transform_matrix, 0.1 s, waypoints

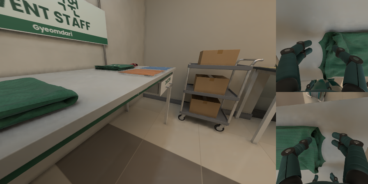R 294 276 876, 3 -7 -100, -42 90 -8, 53, tips 0 -36 146, 12 34 147, -12 34 147. L 474 360 879, 4 -7 -100, 42 -90 8, 54, tips 0 36 146, 12 -35 147, -12 -35 147. Base. Head -34 20. Camera 167 -52 902, 78 -53 -34, -56 -83 0
right matrix: -0.906 -0.422 0.034 0.294 -0.424 0.903 -0.068 0.276 -0.002 -0.076 -0.997 0.876; gripper: 0.053; thumb: 0.000 -0.036 0.146; index: 0.012 0.034 0.147; middle: -0.012 0.034 0.147
left matrix: 0.906 0.421 0.043 0.474 0.424 -0.903 -0.066 0.360 0.011 0.078 -0.997 0.879; gripper: 0.054; thumb: 0.000 0.036 0.146; index: 0.012 -0.035 0.147; middle: -0.012 -0.035 0.147
base: 0.000 0.000 0.000
head: -0.598 0.350

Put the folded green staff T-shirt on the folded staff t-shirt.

right matrix: -0.906 -0.422 0.043 0.301 -0.424 0.901 -0.087 0.262 -0.002 -0.097 -0.995 0.886; gripper: 0.059; thumb: 0.000 -0.039 0.146; index: 0.012 0.038 0.147; middle: -0.012 0.038 0.147
left matrix: 0.906 0.420 0.055 0.481 0.424 -0.901 -0.089 0.346 0.012 0.103 -0.995 0.889; gripper: 0.059; thumb: 0.000 0.038 0.146; index: 0.012 -0.038 0.147; middle: -0.012 -0.038 0.147
head: -0.583 0.357
